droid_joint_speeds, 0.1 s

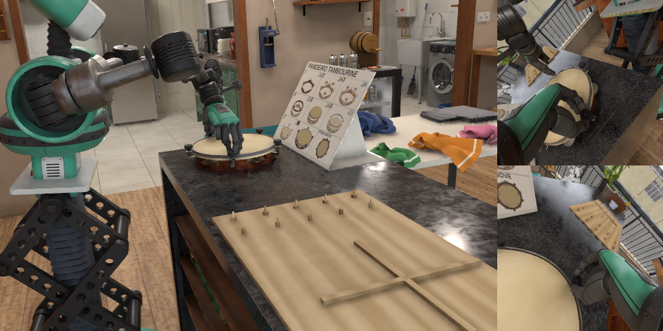R joints 112 8 -111 92 87 -105 149, 463 -33 70, 1 -3 -100, 34 -94 3, 20, tips 16 30 124, 23 63 125, 6 65 125, -10 43 56, -22 42 51. L joints 110 66 -111 96 134 -73 -82, 437 240 70, -1 -3 -100, 22 98 -3, 18, tips 15 -30 124, 24 -66 126, 6 -61 124, -10 -43 56, -22 -42 51. Torso joints 281. Base. Camera 258 -1365 444, 18 94 -30, 98 -20 -6

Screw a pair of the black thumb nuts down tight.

[0.20, 0.55, -0.10, 0.92, -0.88, 0.77, -1.30, 0.74, 0.001, -0.020, 0.001, -0.001, 0.013, -0.001, 0.000, 0.017, -0.001, 0.000, 0.000, 0.000, 0.000, 0.000, 0.000, 0.19, 0.68, -0.09, 0.89, -0.98, 1.12, 2.18, 0.75, 0.004, 0.020, 0.000, 0.000, -0.014, 0.000, 0.000, -0.014, 0.001, 0.000, 0.000, 0.000, 0.000, 0.000, 0.000, -0.001, 0.000, 0.000, 0.00]
